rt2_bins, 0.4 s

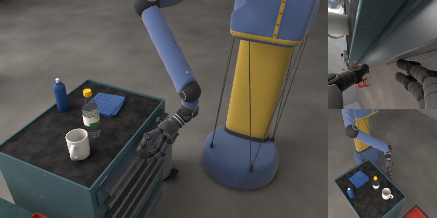R 953 -300 54, 77 -43 -48, -42 23 -88, 56, tips 0 -40 177, 15 39 178, -15 38 178. Camera 1746 127 922, -75 -33 -58, -41 91 2

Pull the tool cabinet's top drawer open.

0 128 116 128 128 127 128 161 128 128 128 128 128 128 128 128 128
